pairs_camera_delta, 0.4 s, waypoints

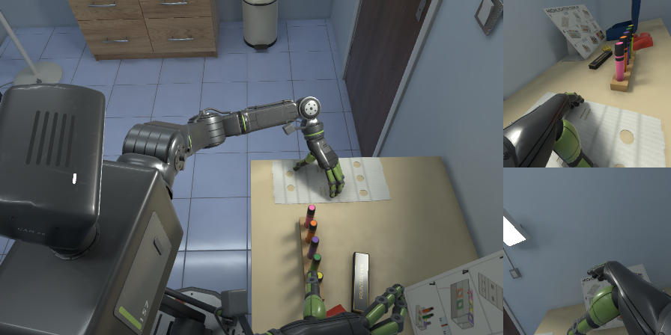R 141 166 532, 44 -37 82, 89 7 -45, 96, tips 15 -12 123, 21 106 124, 4 106 125, -13 107 122, -28 104 102. L 187 44 1139, -19 78 59, -71 -52 47, 96, tips 14 25 115, 21 -117 117, 4 -118 118, -13 -119 114, -28 -114 95. Base. Camera 967, -3 -58 -81

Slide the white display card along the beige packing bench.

R: position x=+0 y=+0 z=+0 rotation rx=+0.0 ry=+0.1 rz=+0.0 | L: position x=-60 y=+6 z=+7 rotation rx=-0.3 ry=-1.0 rz=+0.8 thumb thumb_x=+2 thumb_y=-1 thumb_z=+1 index index_x=+0 index_y=+0 index_z=+0 middle middle_x=+0 middle_y=+0 middle_z=+0 ring ring_x=-1 ring_y=+7 ring_z=+2 little little_x=+0 little_y=-2 little_z=-2 | base forward=+0 left=+0 turn_left=+0.0
